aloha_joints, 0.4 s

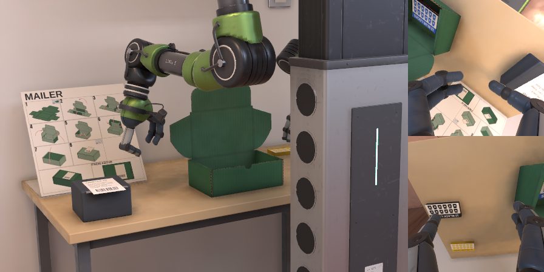R joints -12 -16 107 -39 -94 -77, 372 -234 118, 11 1 -99, 2 100 2, 126, tips 0 -74 145, 12 73 146, -12 73 146. L joints 13 -20 116 -19 -94 -74, 355 272 138, 27 -28 -92, -41 83 -37, 40, tips 0 29 130, 12 -28 131, -12 -28 130. Torso joints 780. Base. Camera -1144 843 492, 88 -43 -20, -44 -90 -3
[0.219, -0.357, 2.017, -0.335, -1.638, -1.298, 0.32, 0.000, 0.029, 0.130, 0.012, -0.028, 0.131, -0.012, -0.028, 0.130, -0.202, -0.283, 1.876, -0.688, -1.648, -1.345, 1.00, 0.000, -0.074, 0.145, 0.012, 0.073, 0.146, -0.012, 0.073, 0.146, 0.780, 0.000, 0.000, 0.000]

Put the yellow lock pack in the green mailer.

[0.217, -0.357, 2.017, -0.336, -1.639, -1.297, 0.32, 0.000, 0.029, 0.130, 0.012, -0.029, 0.130, -0.012, -0.029, 0.130, 0.033, -0.013, 1.611, -0.700, -1.508, -1.495, 1.00, 0.000, -0.074, 0.145, 0.012, 0.073, 0.146, -0.012, 0.073, 0.146, 0.780, 0.000, 0.000, 0.000]
